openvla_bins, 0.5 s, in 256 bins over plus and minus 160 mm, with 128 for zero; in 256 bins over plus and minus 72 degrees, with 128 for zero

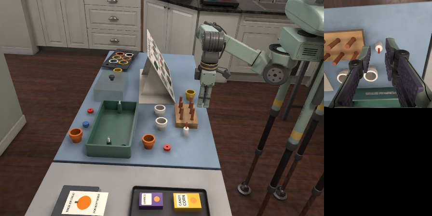R 165 -28 1008, -5 83 56, -8 55 -83, 24. Base. Camera 710, 5 -83 -55

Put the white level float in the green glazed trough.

84 158 152 128 128 128 51 128 128 128
